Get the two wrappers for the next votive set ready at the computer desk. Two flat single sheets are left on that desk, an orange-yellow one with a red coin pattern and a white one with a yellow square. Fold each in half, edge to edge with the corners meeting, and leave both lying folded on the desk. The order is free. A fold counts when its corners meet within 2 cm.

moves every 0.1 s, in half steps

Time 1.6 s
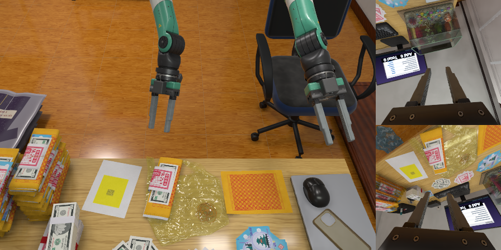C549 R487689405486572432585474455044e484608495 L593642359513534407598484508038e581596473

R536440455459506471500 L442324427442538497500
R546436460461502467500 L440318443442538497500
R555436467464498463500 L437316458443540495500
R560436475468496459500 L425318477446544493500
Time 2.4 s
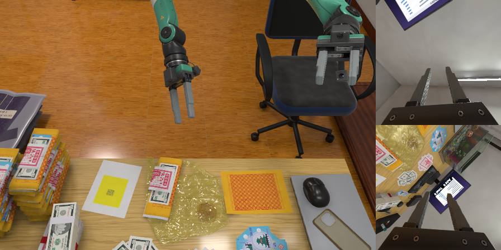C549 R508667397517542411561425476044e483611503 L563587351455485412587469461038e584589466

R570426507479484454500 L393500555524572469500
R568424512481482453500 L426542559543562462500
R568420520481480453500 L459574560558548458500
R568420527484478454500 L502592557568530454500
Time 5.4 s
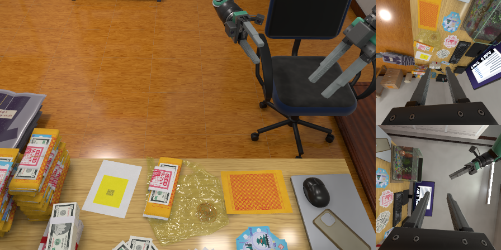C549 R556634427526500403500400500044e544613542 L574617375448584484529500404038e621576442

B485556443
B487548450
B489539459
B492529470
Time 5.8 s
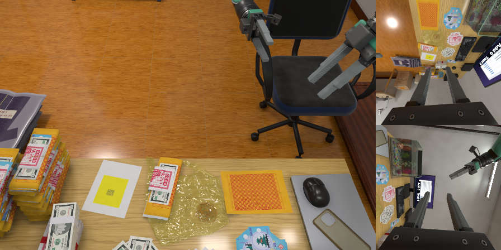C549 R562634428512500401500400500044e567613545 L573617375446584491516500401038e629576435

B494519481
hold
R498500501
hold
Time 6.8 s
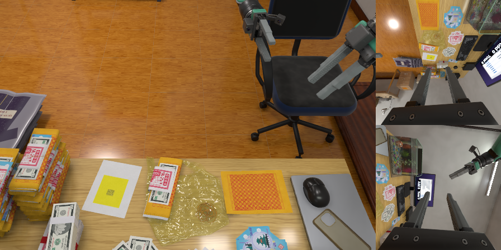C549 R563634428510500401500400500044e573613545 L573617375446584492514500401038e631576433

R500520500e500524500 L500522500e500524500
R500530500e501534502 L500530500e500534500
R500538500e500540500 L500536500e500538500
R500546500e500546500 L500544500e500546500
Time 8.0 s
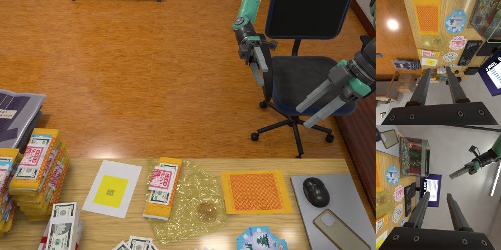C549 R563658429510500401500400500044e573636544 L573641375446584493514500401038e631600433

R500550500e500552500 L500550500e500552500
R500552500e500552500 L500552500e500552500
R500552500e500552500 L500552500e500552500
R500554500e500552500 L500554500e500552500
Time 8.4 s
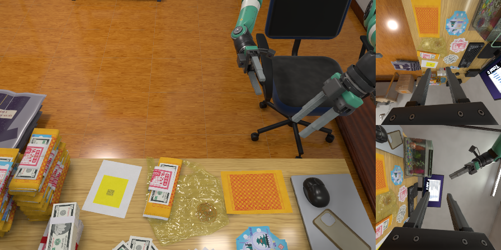C549 R563667429510500401500400500044e573645544 L573650375446584493514500401038e631609433

R500552500e500552500 L500552500e500552500
R500552500e500552500 L500550500e500552500
R500550500e500552500 L500548500e500550500
R500552500e500552500 L500552500e500552500
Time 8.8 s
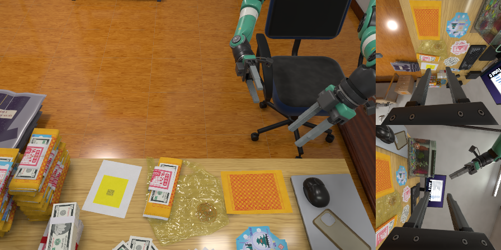C549 R563676429510500401500400500044e573654544 L573659375446584493514500401038e631618433

R500552500e500552500 L500552500e500552500
R500552500e500552500 L500554500e500552500
R500550500e500552500 L500550500e500552500
R500550500e500552500 L500550500e500550500
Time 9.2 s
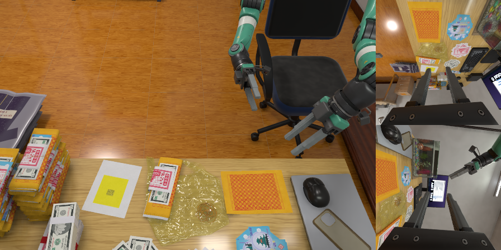C549 R563685429510500401500400500044e573663544 L573668375446584493514500401038e631627433

R500550500e500552500 L500548500e500550500
R500554500e500552500 L500552500e500552500
R500552500e500552500 L500552500e500552500
R502550499e500552500 L500552500e500552500
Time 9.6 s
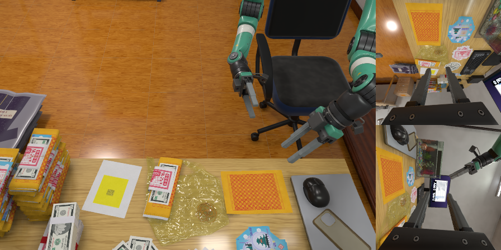C549 R563694429510500401500400500044e573672544 L573677375446584493514500401038e631635433

R500550500e500552500 L500552500e500552500
R500552500e500552500 L500550500e500552500
R500554500e500552500 L500552500e500552500
R500552500e500552500 L500552500e500552500
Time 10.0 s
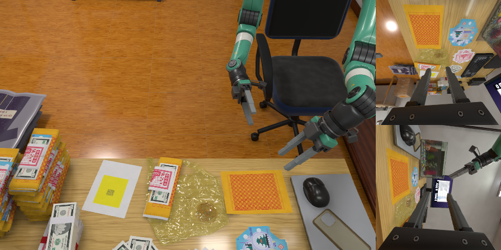C549 R563703429510500401500400500044e573681544 L573686375446584493514500401038e631644433

R500552500e500552500 L500554500e500552500
R500552500e500552500 L500552500e500552500
R500552500e500552500 L500550500e500552500
R500552500e500552500 L500552500e500552500
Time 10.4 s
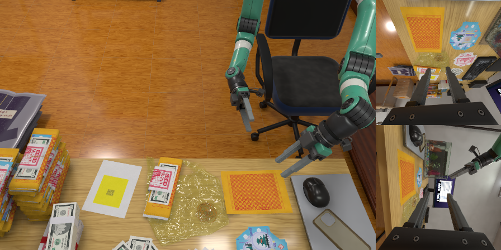C549 R563712429510500401500400500044e573690544 L573695375446584493514500401038e631653433

R500552500e500552500 L500552500e500552500
R500550500e500552500 L500552500e500552500
R500550500e500552500 L500552500e500552500
R500552500e500552500 L500552500e500552500
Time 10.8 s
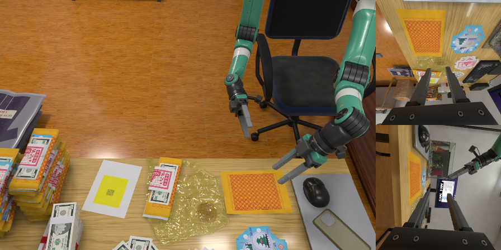C549 R563721428510500401500400500044e573699544 L573704375446584493514500401038e631662433

R500554500e500552500 L500552500e500552500
R500550500e500552500 L500550500e500550500
R500544500e501552502 L500544500e499548498
R500536500e501550506 L500536500e499546498
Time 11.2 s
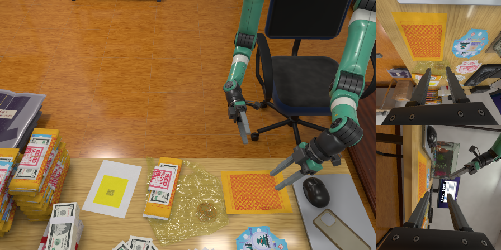C549 R563729428510500401500400500044e573707544 L573712375446584493514500401038e631671433

R500530500e502540503 L500528500e499536498
R500520500e501526502 L500520500e499524498
R500512500e500512500 L500512500
hold
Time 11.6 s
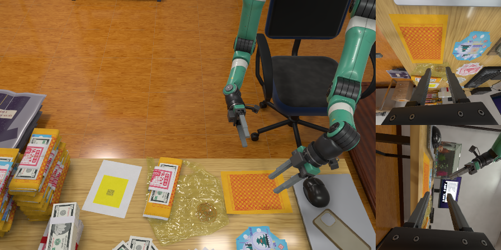C549 R563733428510500401500400500044e573713545 L573716375446584493514500401038e630676433

hold
hold
hold
R500506500 L500506500
R500518500e500518500 L500520500e500518500
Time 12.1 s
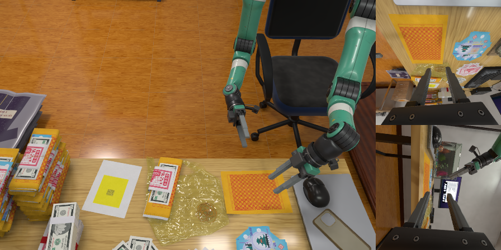C549 R563734428510500401500400500044e573713545 L573717375446584492514500401038e631676433

R500538500e500536500 L500538500e500536500
R500556500e499552498 L500556500e500552500
R501564502e498554497 L500562500e501556502
R500560500e499552498 L500560500e500554500
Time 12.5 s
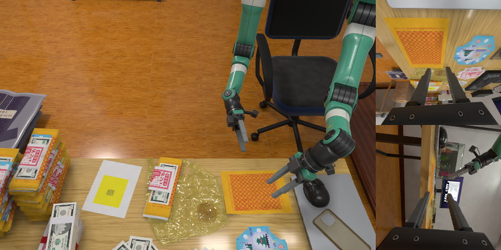C549 R563742429510500401500400500044e573720545 L573725375446584493514500401038e631684433

R500552500e500552500 L500552500e500552500
R500538500e502552503 L500540500e499548498
R500522500
hold
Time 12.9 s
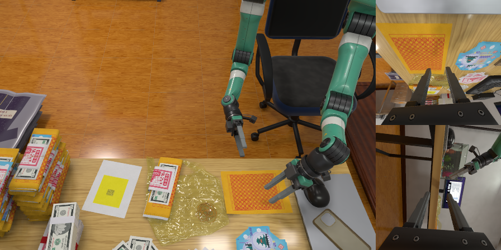C549 R563749429510500401500400500044e573729545 L573732375446584493514500401038e631692433

hold
hold
hold
hold
R505500492 L506526499
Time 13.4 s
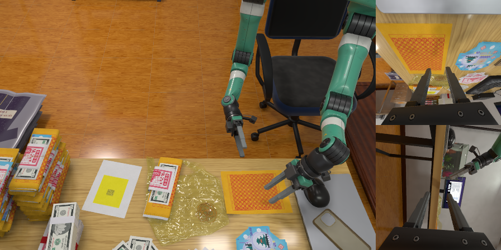C549 R563749429510500401500400500044e573729545 L573732375446584493514500401038e630692433

R507500484 L511552498
R510498478 L513572499
R510500478 L512570500501498497500
R510498478 L507554500
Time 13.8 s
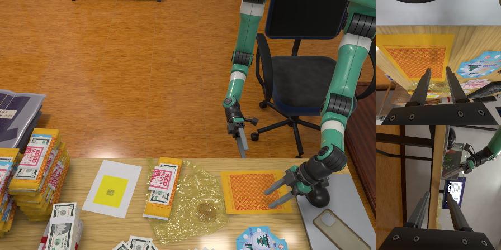C549 R564749426510500401500400500044e573729542 L575742375446584493514500401038e632694434

R509500480 L504538500
R505500485 L502526499
L502522499
hold
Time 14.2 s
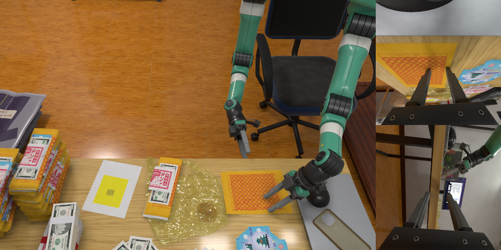C549 R565749423510500401500400500044e572728540 L575747374446584492514500401038e632695434

L501514502500500500500
hold
hold
R501500502
L500514504
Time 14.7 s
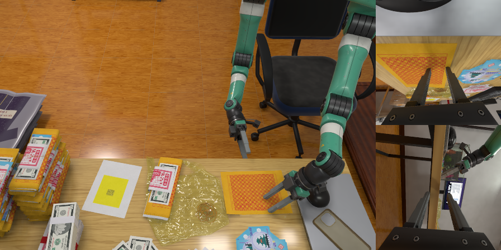C549 R565749423510500401500400500044e572728540 L575747374445583492514500401038e632695434

L502510511
R501498502 L502508522
L503506536502498499500
L504506549
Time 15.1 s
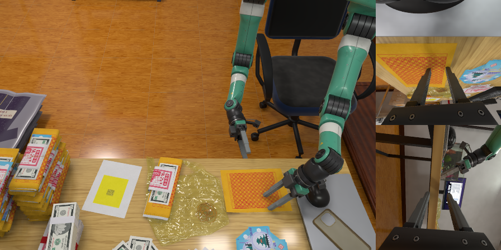C549 R565749422510500401500400500044e572728540 L575747377446584492515500401038e633698436

L504508556500498500500
L504506561500498500500
L504506565501496502500
L505506570
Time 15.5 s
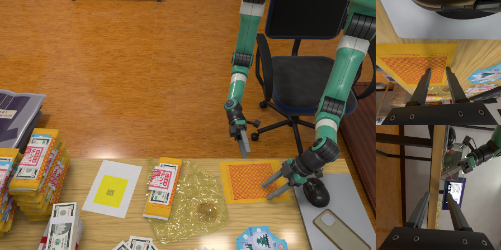C549 R565749423510500401500400500044e572728540 L576747387445583490517499401038e634707444

L502506569501496502500
L504506568
L504506568
L504506568502498499500
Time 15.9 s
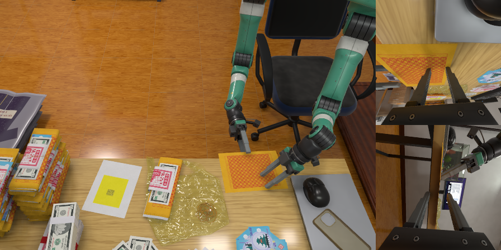C549 R565749423510500401500400500044e572728540 L576747398445582489519499402038e636715453

L504506568503496501500
L503506566
L503506563501498502500
L504506556500498500500
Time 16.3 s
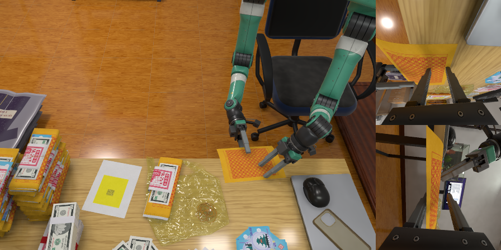C549 R565749423510500401500400500044e572728540 L576747408444582488521500402038e638720461

L503506547
L503506536
L502506522502500499500
hold
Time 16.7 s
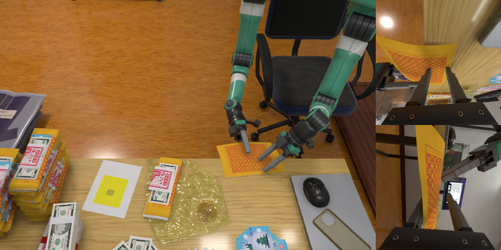C549 R565749423510500401500400500044e572728540 L577747413444582487522499402038e640722466

hold
L501506506
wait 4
R499500503
hold
hold
hold
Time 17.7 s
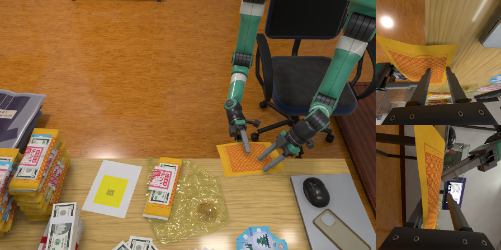C549 R565749423510500401500400500044e572728540 L577747413444582487522500402038e640722466

R499500503500500500460
R498500501500500500460
R498502501500500500460
R498502501502500499461
hold
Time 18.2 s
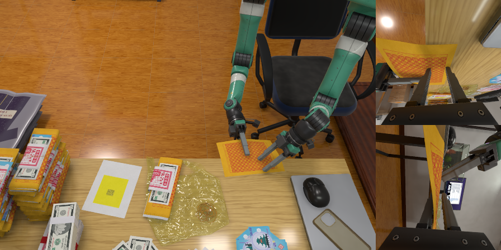C549 R565749423510500401500400500010e572728540 L577747413444582487522500402038e640722466

hold
hold
R501502502500500500500
hold
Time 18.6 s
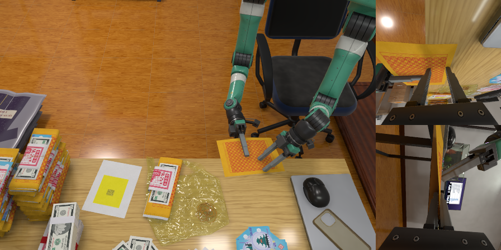C549 R565749423510500401500400500002e572728540 L577747413444582487522500402038e640722466

hold
hold
hold
R502498503503500501500 L500500504
R501494502505500501500 L500496504
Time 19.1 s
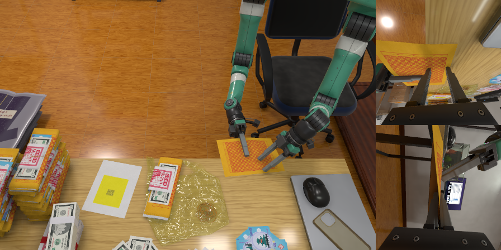C549 R565748423510501401500400499002e572728540 L577747413444582487522500402038e640722466

R501486502507500500500 L500494504
R500478500
R498476497 L501496497
R499478494497500499500 L501500495
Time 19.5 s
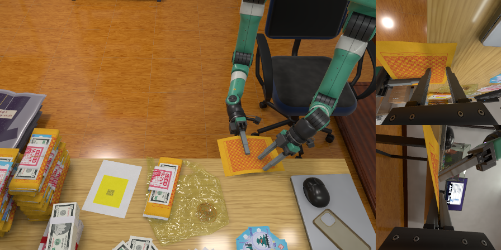C549 R565745423510503401500400497002e573728542 L577746413444582488522500402038e640722466

R499486479 L504500488500502500500
R501494462498500501500 L508500479500506500500
R499498444503500501500 L511500468500508500500
R500502434505500501500 L514498461500510500500
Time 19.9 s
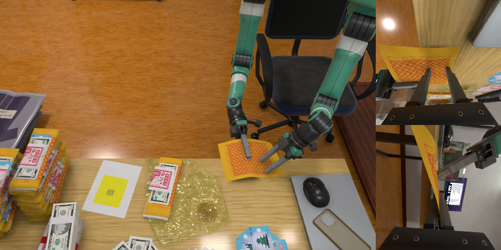C549 R565744416510503401500400497002e572728537 L578746410444582490518500402038e640721463

R499502428507500500500 L515500458501510497500
R501504429507500500500 L514500461501510497500
R500504434508500505500 L513500464501510497500
R500504446508500509500 L512500469499508498500
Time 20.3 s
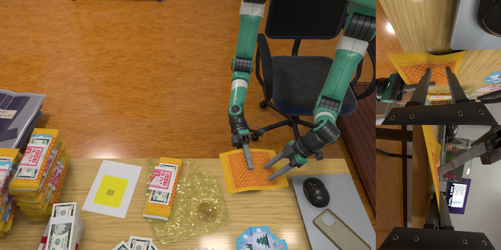C549 R565744404510507401502400494002e570724525 L581746403444583493512500401038e639718457

R499504463507498519500 L508500479500506500500
R499504479505498527500 L504502488
R499504491503496536500 L501500495500502500500
R501500497500496539500
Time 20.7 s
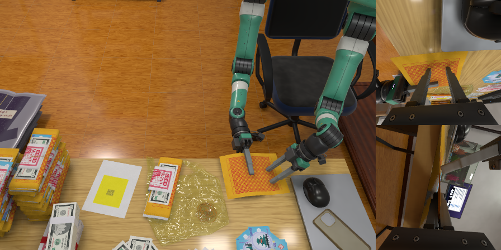C549 R565745401510511401518402491002e569722520 L581746401444583495510500401038e639716454

R502500499500496542500 L500500500
R503500501501496544500
R503500501502494550500
R503500501503492555500
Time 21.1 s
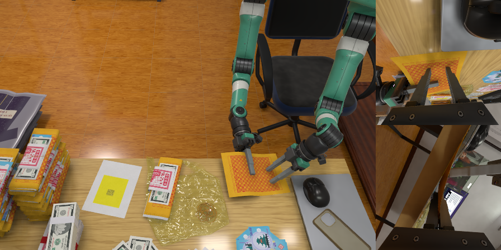C549 R566744401510513401544411492002e569723520 L581746401444583494510500401038e639716454

R502498499499490564500
R503500501495490569500
R503500501489490574500
R505502501484490578500
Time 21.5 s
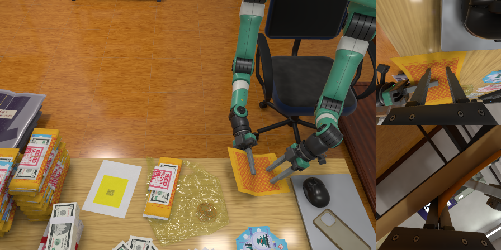C549 R566744401510513401577436499002e570723520 L581746401444583494510500401038e639716454

R504504500481492577500
R504504500479494578500
R504506500479494578500
R505506501479496581500
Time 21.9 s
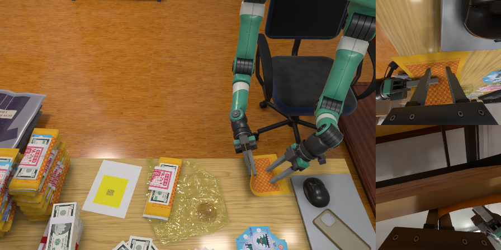C549 R567745401510505401597476509002e570722519 L581746401444583494510500401038e639716454

R505504501481496581500
R504500500486498581500
R503498501491500559500
R502498499496500533500
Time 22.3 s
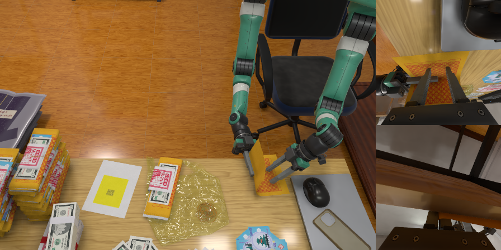C549 R568745401510501401598518510002e570722518 L581746401444583494510500401038e639716454

R500500500
hold
hold
L513490506499500503500
